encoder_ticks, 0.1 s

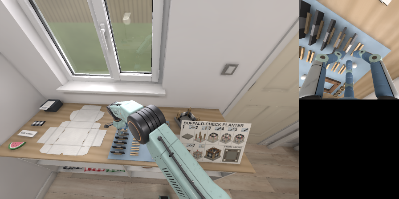R joints -44 60 62 -7 53 47, 448 455 75, 0 -1 -100, 100 1 0, 24, tips 0 -20 147, 17 10 146, -17 10 147. Torso joints 284. Base. Camera 54 216 790, 73 5 -69, 6 -100 0
1548,2729,2749,1971,2656,2584,24,0,-20,147,17,10,146,-17,10,147,284,0,0,2048

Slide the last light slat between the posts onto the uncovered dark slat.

1542,2735,2746,1973,2651,2589,24,0,-20,147,17,11,146,-17,10,147,284,0,0,2048
